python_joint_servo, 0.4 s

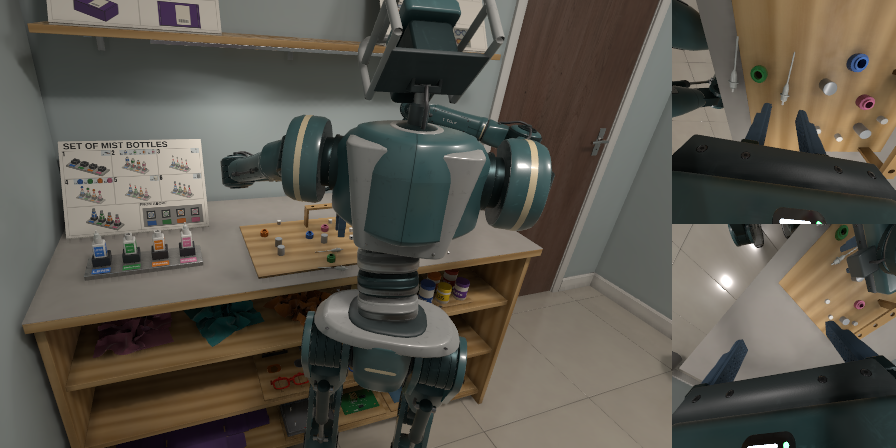R joints 92 14 -80 96 -87 100 -98, 416 3 256, 0 0 -100, 0 100 0, 110. L joints 55 48 -72 125 67 -95 0, 345 165 88, 0 -1 -100, 95 31 0, 35. Torso joints 442. Base. Camera -767 36 663, 89 11 -44, 17 -98 8
right.servo_j([1.607, 0.250, -1.402, 1.671, -1.517, 1.744, -1.713])
right.gripper.move(0.110)
left.servo_j([0.966, 0.835, -1.259, 2.178, 1.163, -1.659, 0.007])
left.gripper.move(0.035)
torso.move(0.442)
base.move(0.000, 0.000, 0.000)

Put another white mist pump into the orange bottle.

left.servo_j([0.929, 0.831, -1.286, 2.149, 1.112, -1.617, -0.010])
